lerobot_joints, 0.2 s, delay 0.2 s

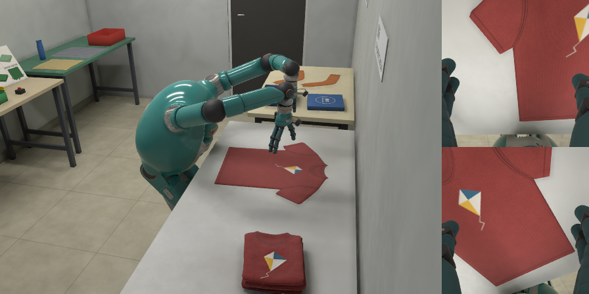R joints 139 68 -93 83 -67 95 -23, 567 -221 202, 0 0 -100, -41 -91 0, 126, tips 0 -75 146, 12 74 147, -12 74 147. L joints 135 53 -80 85 -70 98 -27, 535 81 202, 0 0 -100, 0 -100 0, 126, tips 0 75 145, 12 -74 147, -12 -74 147. Torso joints 360. Base. Camera 851 -1757 997, -31 83 -46, 94 33 -4
{"right_j1.pos": 139.2, "right_j2.pos": 68.2, "right_j3.pos": -93.3, "right_j4.pos": 82.9, "right_j5.pos": -66.6, "right_j6.pos": 94.6, "right_j7.pos": -22.7, "right_grip.pos": 100, "right_thumb_x.pos": 0.0, "right_thumb_y.pos": -74.9, "right_thumb_z.pos": 145.6, "right_index_x.pos": 11.5, "right_index_y.pos": 73.7, "right_index_z.pos": 146.7, "right_middle_x.pos": -11.5, "right_middle_y.pos": 73.7, "right_middle_z.pos": 146.7, "left_j1.pos": 135.0, "left_j2.pos": 52.7, "left_j3.pos": -79.7, "left_j4.pos": 84.7, "left_j5.pos": -69.5, "left_j6.pos": 97.8, "left_j7.pos": -27.0, "left_grip.pos": 100, "left_thumb_x.pos": 0.0, "left_thumb_y.pos": 75.1, "left_thumb_z.pos": 145.4, "left_index_x.pos": 11.5, "left_index_y.pos": -74.0, "left_index_z.pos": 146.6, "left_middle_x.pos": -11.5, "left_middle_y.pos": -74.0, "left_middle_z.pos": 146.6, "t1.pos": 359.9, "forward.pos": 0.0, "left.pos": 0.0, "turn_left.pos": 0.0}

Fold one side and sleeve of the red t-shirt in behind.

{"right_j1.pos": 139.2, "right_j2.pos": 68.5, "right_j3.pos": -93.3, "right_j4.pos": 83.2, "right_j5.pos": -66.5, "right_j6.pos": 94.6, "right_j7.pos": -22.7, "right_grip.pos": 100, "right_thumb_x.pos": 0.0, "right_thumb_y.pos": -74.9, "right_thumb_z.pos": 145.6, "right_index_x.pos": 11.5, "right_index_y.pos": 73.6, "right_index_z.pos": 146.8, "right_middle_x.pos": -11.5, "right_middle_y.pos": 73.6, "right_middle_z.pos": 146.8, "left_j1.pos": 135.1, "left_j2.pos": 52.6, "left_j3.pos": -79.7, "left_j4.pos": 84.7, "left_j5.pos": -69.5, "left_j6.pos": 97.9, "left_j7.pos": -26.8, "left_grip.pos": 100, "left_thumb_x.pos": 0.0, "left_thumb_y.pos": 75.1, "left_thumb_z.pos": 145.4, "left_index_x.pos": 11.5, "left_index_y.pos": -74.0, "left_index_z.pos": 146.6, "left_middle_x.pos": -11.5, "left_middle_y.pos": -74.0, "left_middle_z.pos": 146.6, "t1.pos": 359.9, "forward.pos": -2.0, "left.pos": -7.6, "turn_left.pos": 1.7}
